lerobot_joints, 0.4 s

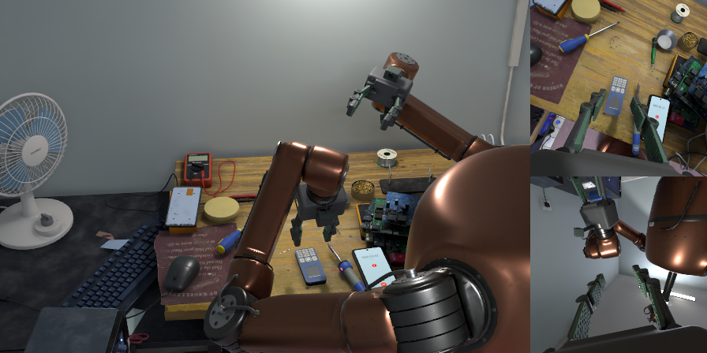R joints 38 40 -3 76 -38 104 96, 508 -226 372, -36 93 12, -91 -32 -25, 62. L joints 60 19 -42 99 -136 96 31, 552 -96 110, 32 -24 -92, -59 -81 0, 55. Torso joints 340. Camera -336 994 1230, 56 -60 -57, -74 -67 -2
{"right_j1.pos": 38.0, "right_j2.pos": 40.1, "right_j3.pos": -2.7, "right_j4.pos": 75.9, "right_j5.pos": -38.2, "right_j6.pos": 103.8, "right_j7.pos": 96.3, "right_grip.pos": 45, "left_j1.pos": 60.2, "left_j2.pos": 18.9, "left_j3.pos": -42.3, "left_j4.pos": 98.6, "left_j5.pos": -136.0, "left_j6.pos": 96.3, "left_j7.pos": 31.1, "left_grip.pos": 40, "t1.pos": 340.3}

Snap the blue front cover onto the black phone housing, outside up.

{"right_j1.pos": 37.9, "right_j2.pos": 40.1, "right_j3.pos": -2.7, "right_j4.pos": 75.8, "right_j5.pos": -38.2, "right_j6.pos": 103.9, "right_j7.pos": 96.3, "right_grip.pos": 45, "left_j1.pos": 64.0, "left_j2.pos": 22.7, "left_j3.pos": -42.7, "left_j4.pos": 104.6, "left_j5.pos": -129.9, "left_j6.pos": 100.1, "left_j7.pos": 36.6, "left_grip.pos": 40, "t1.pos": 340.5}
